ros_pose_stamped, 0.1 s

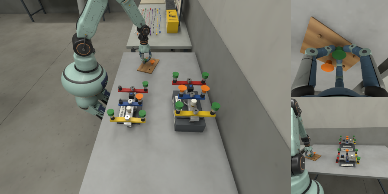R 351 172 40, 0 0 -100, 23 97 0, 23, tips 0 -21 145, 16 10 145, -17 9 144. Base. Camera 455 -877 723, -7 68 -73, 100 7 -3
pose: {position: {x: 0.3505, y: 0.1716, z: 0.0404}, orientation: {x: 0.117, y: 0.993, z: 0.002, w: 0.001}}
gripper: {position: 0.0234}
thumb: {thumb_x: 0.0000, thumb_y: -0.0211, thumb_z: 0.1450}
index: {index_x: 0.0164, index_y: 0.0099, index_z: 0.1445}
middle: {middle_x: -0.0166, middle_y: 0.0090, middle_z: 0.1443}
base: {forward: 0.0000, left: 0.0000, turn_left: 0.000}

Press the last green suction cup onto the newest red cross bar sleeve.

pose: {position: {x: 0.3502, y: 0.1712, z: 0.0444}, orientation: {x: 0.117, y: 0.993, z: 0.002, w: 0.001}}
gripper: {position: 0.0092}
thumb: {thumb_x: 0.0000, thumb_y: -0.0037, thumb_z: 0.1364}
index: {index_x: -0.0049, index_y: -0.0032, index_z: 0.1310}
middle: {middle_x: 0.0046, middle_y: -0.0028, middle_z: 0.1309}
